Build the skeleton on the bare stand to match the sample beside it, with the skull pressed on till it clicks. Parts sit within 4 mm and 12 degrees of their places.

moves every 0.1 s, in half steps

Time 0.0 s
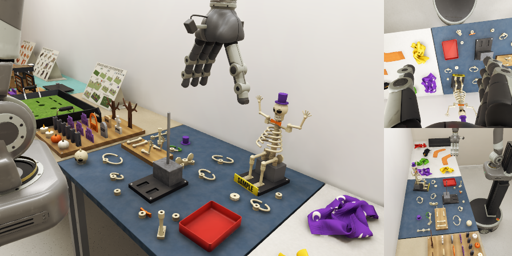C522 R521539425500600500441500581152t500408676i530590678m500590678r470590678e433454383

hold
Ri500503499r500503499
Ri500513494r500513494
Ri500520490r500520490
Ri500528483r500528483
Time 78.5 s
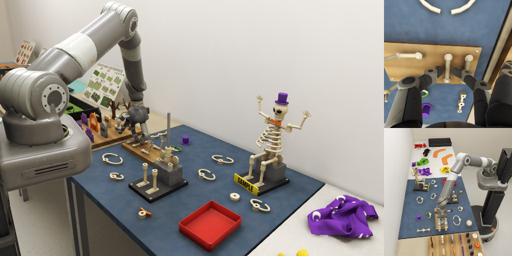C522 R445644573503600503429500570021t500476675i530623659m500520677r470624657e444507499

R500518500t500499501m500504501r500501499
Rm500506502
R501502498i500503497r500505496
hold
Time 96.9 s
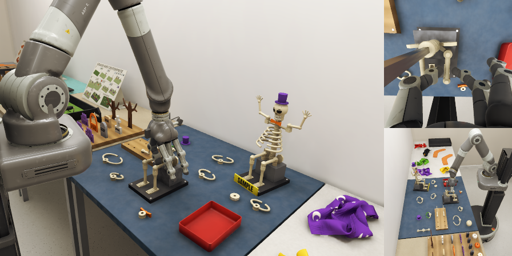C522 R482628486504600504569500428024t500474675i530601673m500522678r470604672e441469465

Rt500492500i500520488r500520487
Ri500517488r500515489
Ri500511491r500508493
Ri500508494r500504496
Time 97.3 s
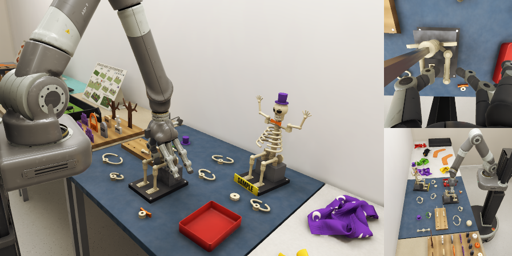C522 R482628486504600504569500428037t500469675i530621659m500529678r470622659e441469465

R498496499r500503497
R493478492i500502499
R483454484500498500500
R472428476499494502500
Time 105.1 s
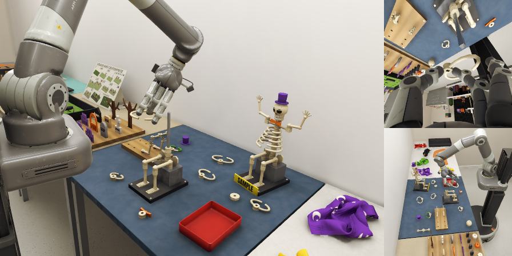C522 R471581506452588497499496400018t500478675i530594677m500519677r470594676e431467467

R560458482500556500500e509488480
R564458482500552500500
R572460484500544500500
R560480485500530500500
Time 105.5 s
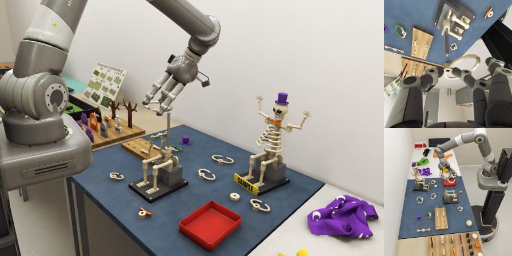C522 R483572503454588513465496406018t500478675i530594677m500519677r470594676e434465463

R532514490500512500500
R507528499
R499516502
hold
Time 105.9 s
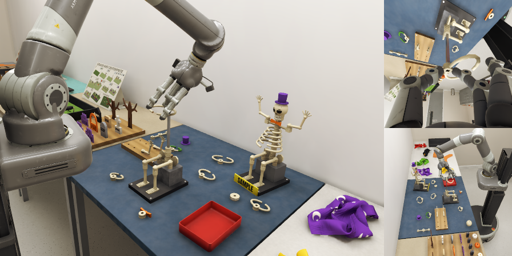C522 R488575502454587516460496408018t500478675i530594677m500519677r470594676e437467465

hold
R500500500
R499502502500502500500
R500504500499506502500
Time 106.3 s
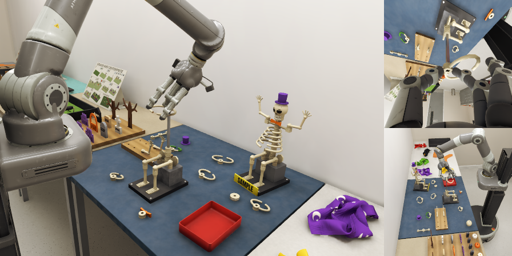C522 R488576502454588516459496409018t500478675i530594677m500519677r470594676e436467465

R498504499501508503500
R499506502501506503500
R500506500
R500506500
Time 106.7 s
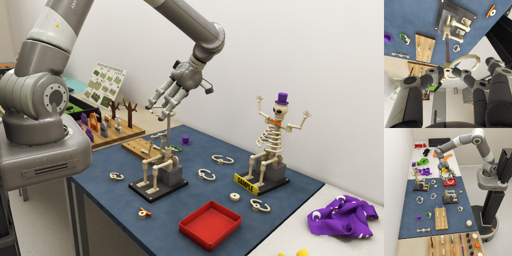C522 R487577502454587518456495410018t500478675i530594677m500519677r470594676e437468465

R498508499
R498508499
R500508500
R501508498
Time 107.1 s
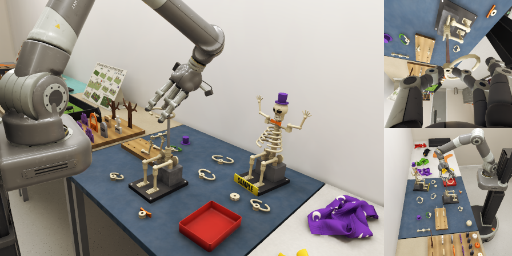C522 R487579502454587518456495410018t500478675i530594677m500519677r470594676e437468466

R501508498
hold
hold
hold
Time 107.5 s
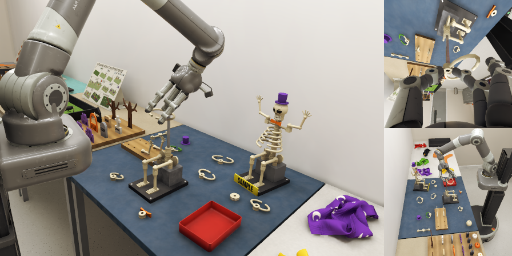C522 R487579502454587518456495410018t500478675i530594677m500519677r470594676e438469467

hold
R502524501
R502552501
R502568501
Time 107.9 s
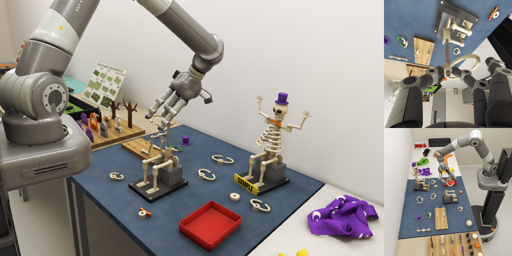C522 R487585502453587518456495410018t500478675i530594677m500519677r470594676e439471469

R502574501
R501578498
R501576498
R502570501
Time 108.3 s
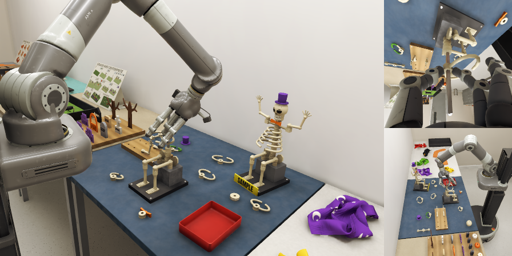C522 R487604502453586518456495410018t500478675i530594677m500519678r470594676e445479477

R503560499
R501544498
R500528500
R500512500
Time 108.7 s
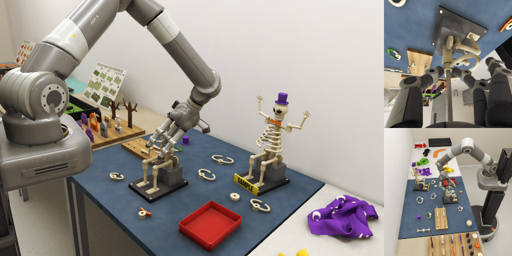C522 R487613502453587518456495410018t500478675i530594677m500519678r470594676e448485481

hold
hold
Rt500511496m500484494
R503500499t500504499m500494498
Rt500499500m500501500
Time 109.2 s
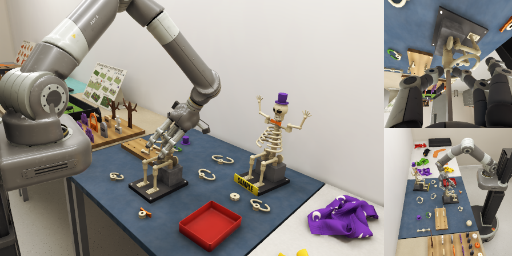C522 R487613502454587518456495410018t500478675i530594677m500520678r470595676e448485481

Rt500498500m500502500
Rt500497500m500503500
Rt500496500m500503500
Rt500493500i500515492m500507500r500514493
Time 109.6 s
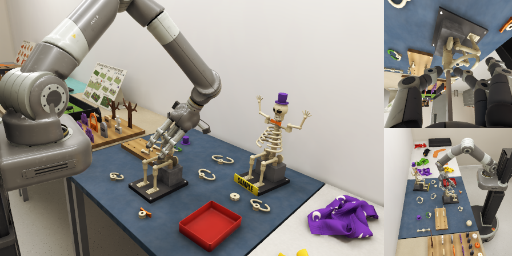C522 R488613502454587518456495410026t500474675i530595676m500524678r470595676e448485481

Ri500517491r500520489
Ri500517490m500504500r500522486
Ri500515489r500516489
Ri500513490r500511491
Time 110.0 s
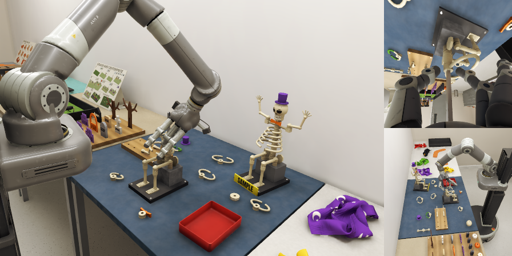C522 R488613502454587518456495410036t500470676i530614666m500529678r470618663e448485481

Ri500510492r500506495
R500496500i500506495r500502498
R509480496
R522464496498496495500r500505496
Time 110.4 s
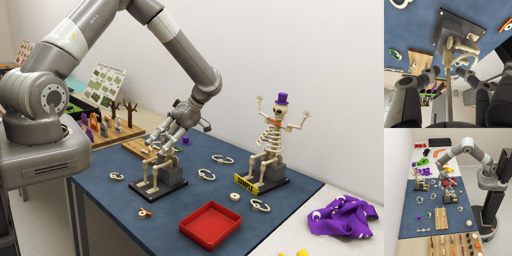C522 R489610501454587518456495410036t500469675i530624657m500529678r470621660e448484480

R550462509494490486500
R570474526490482476500r500503497
R580506545488476468500
R580532559488474464500
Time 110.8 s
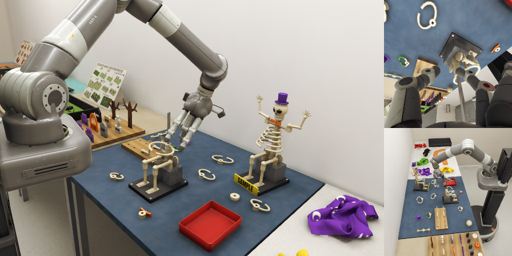C522 R505608508470595505469495405036t500469675i530624657m500529678r470624657e446486483

R575548563490472460500
R571552566492472460500
R570552569495474459500
R568552573496472457500
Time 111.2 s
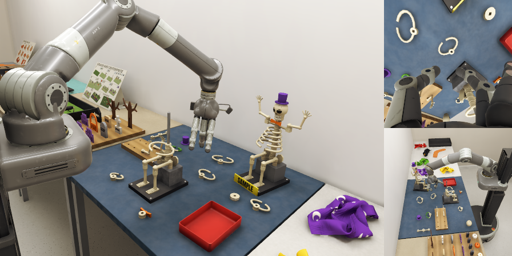C522 R522619522499600495489495401036t500469675i530624657m500529678r470625657e443499495

R561550576499472456500
R560550578501474460500
R561550576503482470500
R558552574501490480500
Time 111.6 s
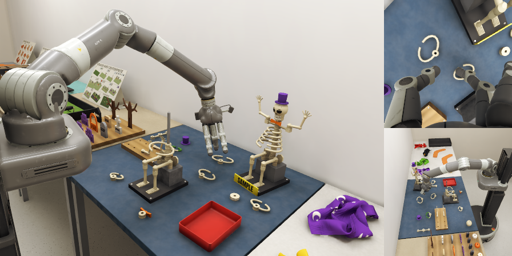C522 R536630539524597496504495400036t500469675i530624657m500529678r470625657e441514504

R551552561
R539552546
R522548523
R507540508
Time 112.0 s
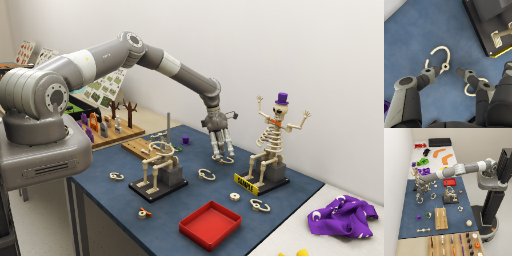C522 R544641547526596495505494400036t500469675i530624657m500529678r470625657e448530506

R499522502
hold
R501500498
hold
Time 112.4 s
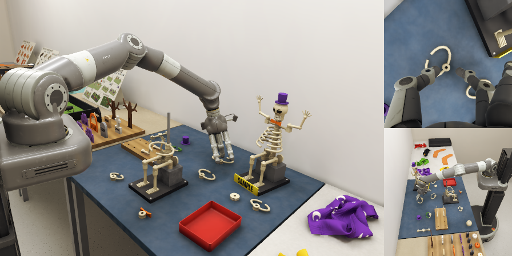C522 R543642548527596496505495400036t500469675i530624657m500529678r470625657e448531506

R500504500
R500516500502498501500
R500530500
R500538500
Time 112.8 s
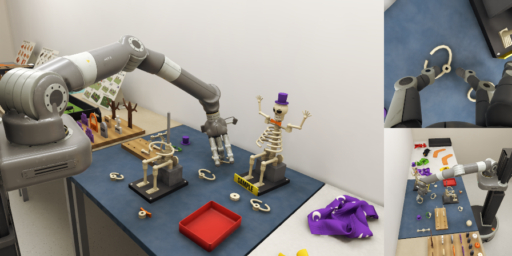C522 R543647548526596497506495400036t500469675i530624657m500529678r470625657e449533506

R500538500
R500528500
R500518500
R500508500
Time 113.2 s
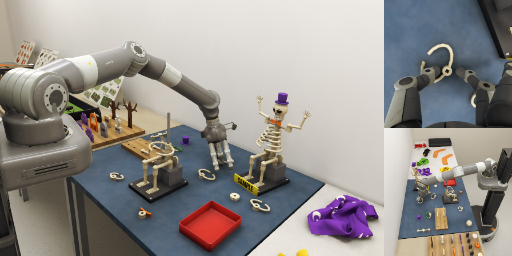C522 R543652548526596497506495400036t500470675i530624657m500529678r470625657e451538506

R500502500
hold
Rt500499501
Rt500503501m500496500
Rt500511500m500488500
R500502500t500512500m500488500
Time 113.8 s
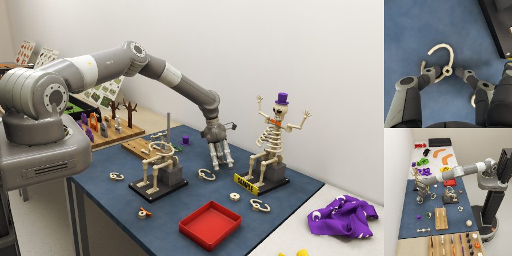C522 R543652548526596498506496400030t500472676i530624657m500525678r470625657e451538506

Rt500503499m500497499r500499501
Rt500507498i500496504m500490496r500495504
Rt500512495i500493506m500481492r500493506
R500498500t500515495i500493506m500478491r500492506
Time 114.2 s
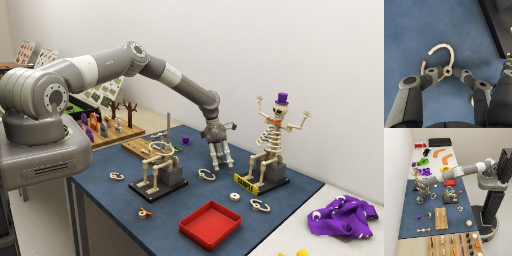C522 R543653548526596497506496400019t500477675i530621660m500519677r470621660e451538506

R498476499500494500500t500512496i500492506m500483493r500492506
R494450499500488500500t500508498i500492506m500489497r500492506e483454498
R480426494500472500500t500507498i500492506m500490497r500492505e473424495
R466416491500456500500t500508497i500492505m500488495r500492505e475396484
